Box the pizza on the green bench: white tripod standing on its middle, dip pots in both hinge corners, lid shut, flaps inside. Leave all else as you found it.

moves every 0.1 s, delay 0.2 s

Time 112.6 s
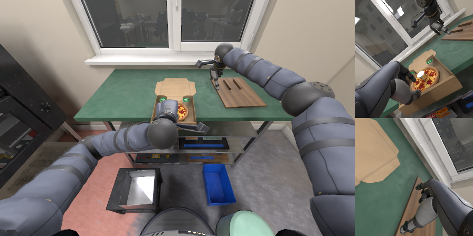C546 R554584410525597502494500600071t515488623i515606624m506544574r490540566l478539560e584544316 L496584341501588547500547412011t515472624i515435625m507456574r490460566l479461559e425591306 E500546

hold
hold
hold
hold
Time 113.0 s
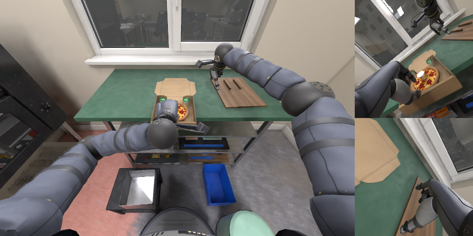C546 R554584410525597502494500600071t515488623i515606624m506544574r490540566l478539560e584544316 L496584341501588547500547412011t515472624i515435625m507456574r490460566l479461559e425591306 E500546

hold
Lt500505502i499493502
Lt500518502i499481502
Lt500531501i499468500
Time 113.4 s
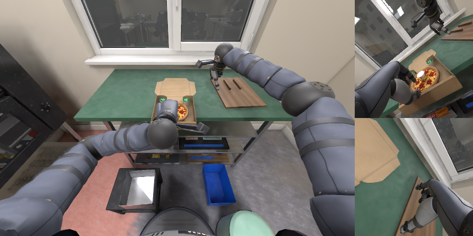C546 R554584410525597502494500600071t515488623i515606624m506544574r490540566l478539560e584544316 L496584341501588547500547412013t515473625i515433626m507456574r490460566l479461559e425591306 E500546

Lt500531498i500468497
Lt500524496i501479496
hold
hold
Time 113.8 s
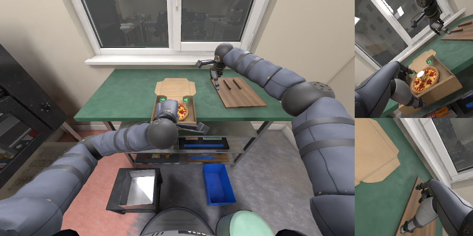C546 R554584410525597502494500600071t515488623i515606624m506544574r490540566l478539560e584544316 L496584341501588547500547412067t515508624i515397625m507456574r490460566l479461559e425591306 E500546

hold
hold
hold
hold
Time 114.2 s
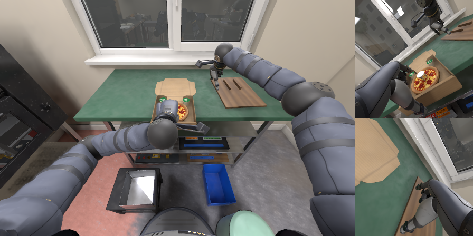C546 R554584410525597502494500600071t515488623i515606624m506544574r490540566l478539560e584544316 L496584341501588547500547412070t515512623i515397625m507456574r490460566l479461559e425591306 E500546

hold
hold
hold
hold
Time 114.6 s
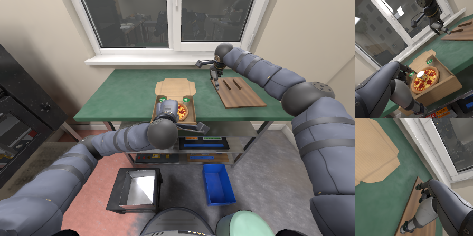C546 R554584410525597502494500600071t515488623i515606624m506544574r490540566l478539560e584544316 L496584341501588547500547412070t515512623i515397625m507456574r490460566l479461559e425591306 E500546

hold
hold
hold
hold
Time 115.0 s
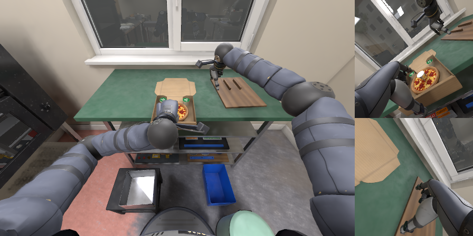C546 R554584410525597502494500600071t515488623i515606624m506544574r490540566l478539560e584544316 L496584341501588547500547412071t515512623i515397625m507456574r490460566l479461559e425591306 E500546

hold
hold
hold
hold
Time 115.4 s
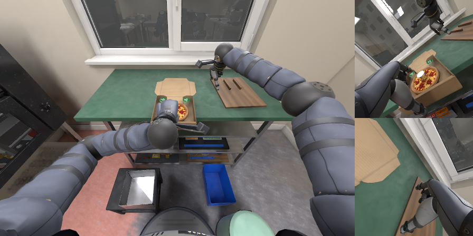C546 R554584410525597502494500600071t515488623i515606624m506544574r490540566l478539560e584544316 L496584341501588547500547412071t515512623i515397624m507456574r490460566l479461559e425591306 E500546

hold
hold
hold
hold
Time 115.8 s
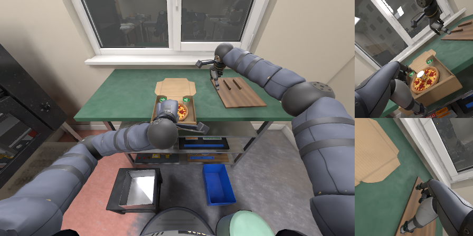C546 R554584410525597502494500600071t515488623i515606624m506544574r490540566l478539560e584544316 L496584341501588547500547412071t515512623i515396624m507456574r490460566l479461559e425591306 E500546

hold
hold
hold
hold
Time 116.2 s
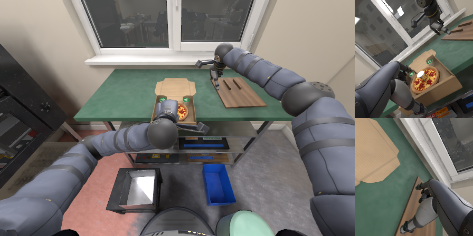C546 R554584410525597502494500600071t515488623i515606624m506544574r490540566l478539560e584544316 L496584341501588547500547412071t515512623i515396624m507456574r490460566l479461559e425591306 E500546

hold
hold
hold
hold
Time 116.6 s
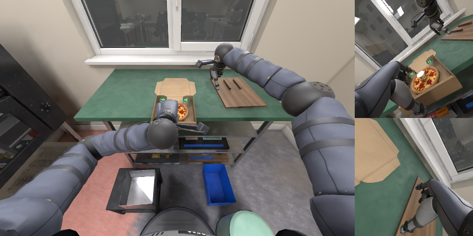C546 R554584410525597502494500600071t515488623i515606624m506544574r490540566l478539560e584544316 L496584341501588547500547412071t515512623i515396624m507456574r490460566l479461559e425591306 E500546

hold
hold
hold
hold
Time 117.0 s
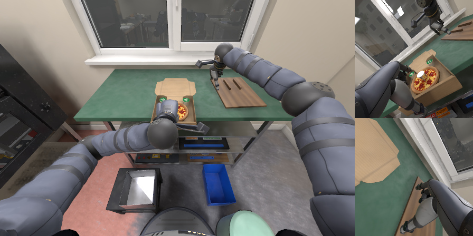C546 R554584410525597502494500600071t515488623i515606624m506544574r490540566l478539560e584544316 L496584341501588547500547412071t515512623i515396624m507456574r490460566l479461559e425591306 E500546

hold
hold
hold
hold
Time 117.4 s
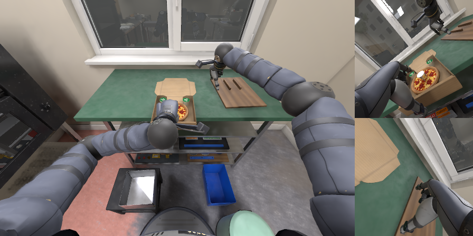C546 R554584410525597502494500600071t515488623i515606624m506544574r490540566l478539560e584544316 L496584341501588547500547412071t515512623i515396624m507456574r490460566l479461559e425591306 E500546

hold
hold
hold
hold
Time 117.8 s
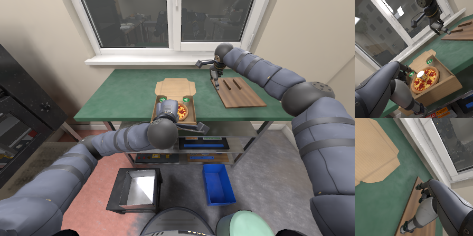C546 R554584410525597502494500600071t515488623i515606624m506544574r490540566l478539560e584544316 L496584341501588547500547412071t515512623i515396624m507456574r490460566l479461559e425591306 E500546

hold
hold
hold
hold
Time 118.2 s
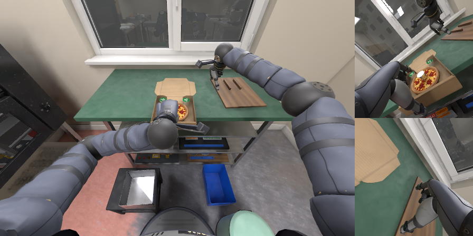C546 R554584410525597502494500600071t515488623i515606624m506544574r490540566l478539560e584544316 L496584341501588547500547412071t515512623i515396624m507456574r490460566l479461559e425591306 E500546

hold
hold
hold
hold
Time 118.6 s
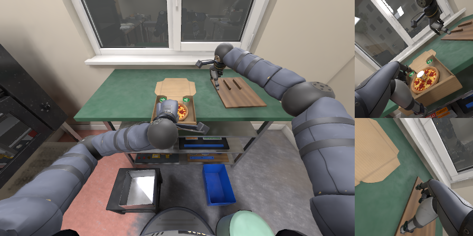C546 R554584410525597502494500600071t515488623i515606624m506544574r490540566l478539560e584544316 L496584341501588547500547412071t515512623i515396624m507456574r490460566l479461559e425591306 E500546

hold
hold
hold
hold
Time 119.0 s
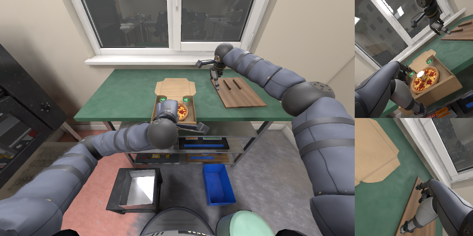C546 R554584410525597502494500600071t515488623i515606624m506544574r490540566l478539560e584544316 L496584341501588547500547412071t515512623i515396624m507456574r490460566l479461559e425591306 E500546

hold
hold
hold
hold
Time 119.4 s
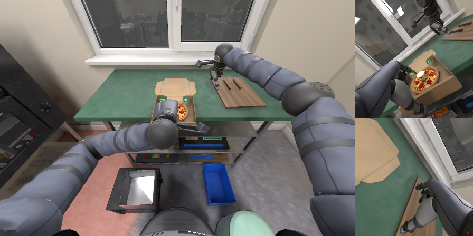C546 R554584410525597502494500600071t515488623i515606624m506544574r490540566l478539560e584544316 L496584341501588547500547412071t515512623i515396624m507456574r490460566l479461559e425591306 E500546

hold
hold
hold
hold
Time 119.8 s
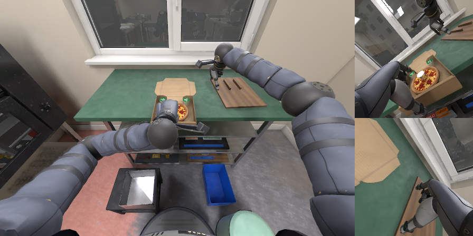C546 R554584410525597502494500600071t515488623i515606624m506544574r490540566l478539560e584544316 L496584341501588547500547412071t515512623i515396624m507456574r490460566l479461559e425591306 E500546

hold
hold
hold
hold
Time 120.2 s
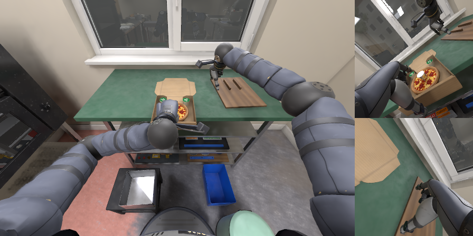C546 R554584410525597502494500600071t515488623i515606624m506544574r490540566l478539560e584544316 L496584341501588547500547412071t515512623i515396624m507456574r490460566l479461559e425591306 E500546

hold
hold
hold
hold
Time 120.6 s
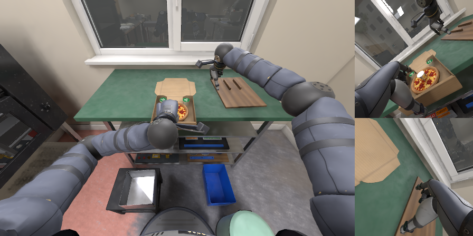C546 R554584410525597502494500600071t515488623i515606624m506544574r490540566l478539560e584544316 L496584341501588547500547412071t515512623i515396624m507456574r490460566l479461559e425591306 E500546

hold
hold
R498500501501498500500t500504501i500498500 L502499502500503502500t500496501i500502500
R496501501502496500500t500515502i500490502 L504498504501506504500t500485501i500510501
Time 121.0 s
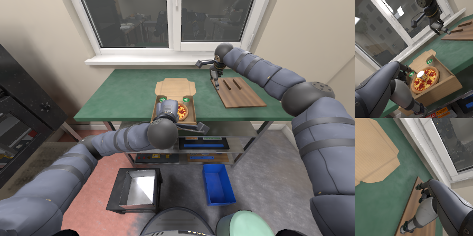C546 R554584410525597502493500600071t515488623i515606624m506544574r490540566l478539560e584544316 L496584341501588547499547412071t515512623i515396624m507456574r490460566l479461559e425591306 E500546

R494503502503493500500t500516499i500488502 L506497507502510507500t500483499i500512501
R492503504504491500500t500514495i500485495 L508497509501513509500t500486495i500509500
R491503505505490500500t500510490i500488492 L509496511501514509500t500488488i500509491
R490504505505489500500t500504494i500494494 L510495511502515509500t501489485i500510486e490485504
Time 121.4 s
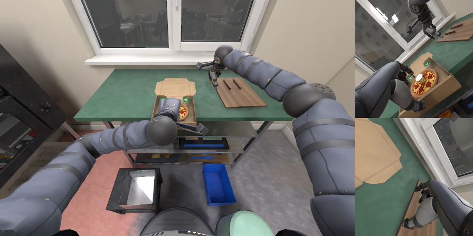C546 R551585411525596508484496599048t515505622i515592625m506544574r490540566l478539560e586545315 L499583344499588548483547413048t515495622i515409626m507456574r490460566l479461559e422587307 E500546

R490505505505488501500t500503495i500497494 L510496510502515509500t501489488i501511483
R490504505506488501500t500504498i500497499m500500499l501500499 L510497510502515509500t501488493i501510489
R490504505506488501500t500501498i500499497m500499500l501500500 L510498510502516509500t501491497i501510495
R490505505505488501500t499500499 L510499510502516510500t501495499i501510499
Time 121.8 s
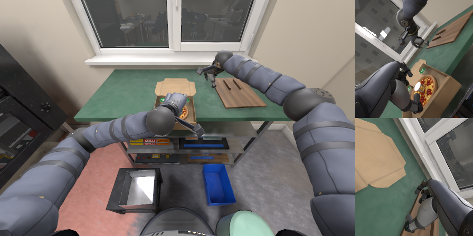C546 R547587414522595520467488594037t515511615i515583616m506544574r490540566l479539560e588549314 L503581349497586551457545422026t516481607i516423609m507456574r490460566l479461559e419582309 E500546

R490505506505488501500t500498499 L510501510502515510500t501496500i501505500
R490504506506488501500t500499500 L510502510502515509500t501496500i501505500
R490505505506488500500m500501500 L510503509501515509500t499503500i500501500m500500499
R490504505506488500500e500503501 L510504509501515509500t500502500i500502500m499500500
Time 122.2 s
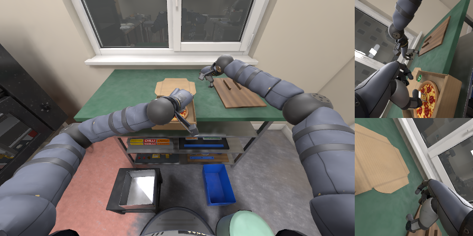C546 R542589417516594531451480585037t515511614i515584615m506543574r490540566l479539560e589552314 L508582353497584554434538436015t517474606i517432608m507456574r490460566l479461559e417577310 E500546

R489504505505488501500e499505500 L510505509502515509500t500499500i500501500
R490504506505488501500e498509499 L509506509502515509500
R490505506506488501500e496509502 L510506509502516510500t500499500i500502500
R490505506506488501500e496510500 L510507509502516510500t500497499i500504499m501500498r500500499l500500499
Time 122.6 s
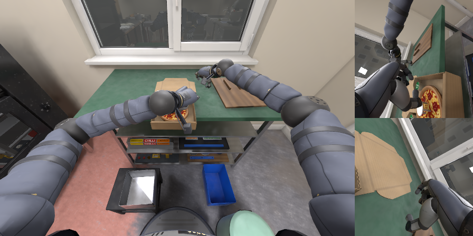C546 R537590420509591541436473572038t515510614i515584615m506544574r490540566l479539560e588555314 L512584357497582556416528454014t517474606i518434608m506456574r490460566l479461559e416572311 E500546

R491505505505488501500 L510507509501515509500t500499500i500501500m501500500r499500500l500501500
R490504506505488500500 L510506510501515509500i500499500
R490504505505489500500 L510507509502515509500m500500501r500500501l500500501
R492504505505490500500 L510506509502515509500
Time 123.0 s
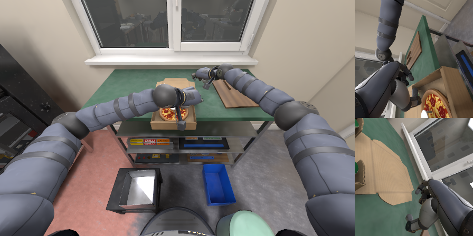C546 R532592423499587550424467555038t515510614i515584615m506544574r490540566l479539560e585559315 L517587362498581559403514479011t517472606i518435607m507457574r490460566l478461559e417567313 E500546

R493504504504491500500 L509506507501513509500
R495503503504492500500 L507504506501511507500
R496502502503494500500 L505503505501509505500e505491503
R497501502502497500500 L504502503501506503500
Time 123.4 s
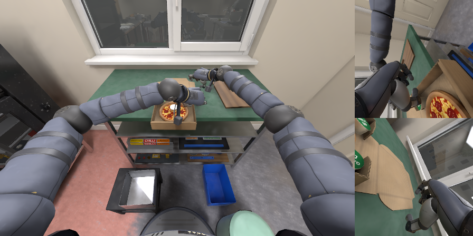C546 R529594425492584554418464544038t515510614i515584615m506544574r490540566l479539560e580564316 L520589365500579561400503496012t517472606i518434608m506457574r490460566l478461560e421563315 E500546

hold
L500500500
hold
hold
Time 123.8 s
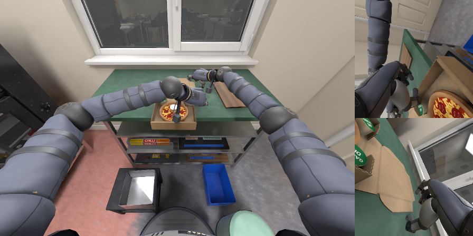C546 R528594425491583555417463541038t515510614i515584615m506544574r490540566l479539560e579565316 L522590366501579561400500501012t517472606i518434608m506457574r490460566l478461560e422561316 E500546

R500503500500500502500 L500506500t500497500i500503500
R500507500500500503500 L500511500t500497499i500502499r500500499l501500499
R499511500500500504500 L500515500500500501500t500497500i500503500r500500499l501500500
R499511500500500505500 L500516500t500498499i500502499l500500499
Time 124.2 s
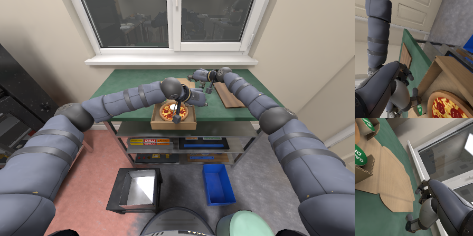C546 R528596425489583555418461541038t515510614i515584615m506544574r490540566l479539560e579566316 L522592366501579561400500501009t517470606i518436607m506457574r490460566l479461560e422563316 E500546

R499510499500500504500 L500514500t500499501i500501501r500500501l500500501
R499506500500500503500 L500510500t500499499i500502499r499500500l500500499
L500506499t500501500i500500501r500500501l500500501
hold
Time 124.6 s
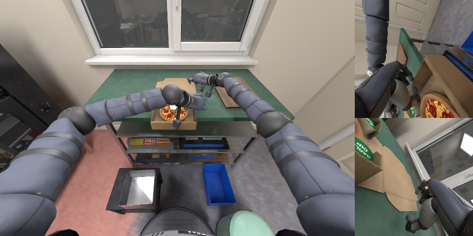C546 R527600425484582555420456541038t515510614i515584615m506544574r490540566l479539560e578570315 L521598366500579561400500501006t517468606i518437608m506457574r490460566l479461560e422566315 E500546

R500500499 Lt500501501
Lt500497501i500504500
Lt500496501i500505500
Lt500495500i500505500l500500499
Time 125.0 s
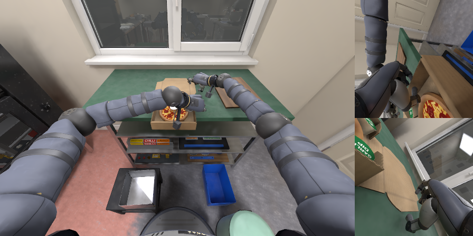C546 R528600425484582555420456541038t515510614i515584615m506544574r490540566l479539560e578570315 L522599366500579561400500501007t517469607i518438608m506457574r490460567l478461560e422566315 E500546

Li501505500
R500499500 Li501505500
Lt500499500i501506500
Lt500498500
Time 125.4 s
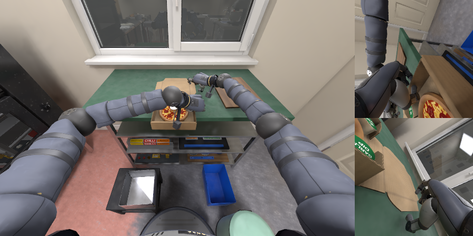C546 R528600425484582555420456541038t515510614i515584615m506544574r490540566l479539560e578570315 L522599366500579561400500501000t517464607i519445608m506457574r490460567l478461559e422566315 E500546

Lt501497500i500500499
L500499500t501496500
L499495500t500499498i500504498r500500499
L499490500t500496497i501508497m500500498r500500497l501500498
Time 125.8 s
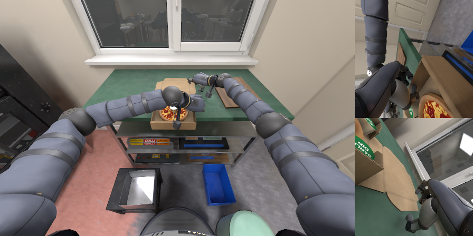C546 R528600425484582555420456541038t515510614i515584615m506544574r490540566l479539560e578570315 L521598366500579561400500501000t518462607i519446608m506457574r490460567l478461559e422566315 E500546

L499487500t501494495i502511495m500500497
L499488500t501492495i502509495m500500497r500500497l501499497
L499492500t501491495m500500497r500500497
Lm500500497r500500497l501500498
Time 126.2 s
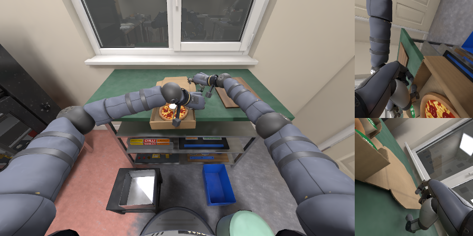C546 R528600425484582555420456541038t515510614i515584615m506544574r490540566l479539560e578570315 L521594366500579561400500501000t518463606i519449608m507457571r490460563l479460557e422564315 E500546

Lm500500497r500500497l500500498
Lm500500497r500500497l500500498
R499500500 L500499499
R495500500 Lm500500497r500499497l500499498
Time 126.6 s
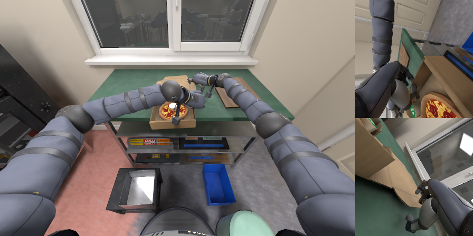C546 R528600425484582555420456541038t515510614i515584615m506544574r490540566l479539560e578570315 L521593366500579561400500501000t518463607i519449608m507456568r490460560l479460554e422563315 E500546

R490499499
R487499499
R486500500 Lm500499498r499499499l500499498
R489500500
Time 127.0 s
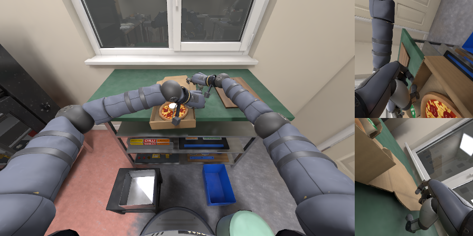C546 R524600425483582555420456541038t515510614i515584615m506544574r490540566l479539560e576570315 L521593366500579561400500501000t518463607i519449608m507456565r490459557l479459552e422563315 E500546

R491499500 L500500500
R495497500 L501504500t500491495m500499499r500499499
R498495500 L501509499
R501494499 L501511499
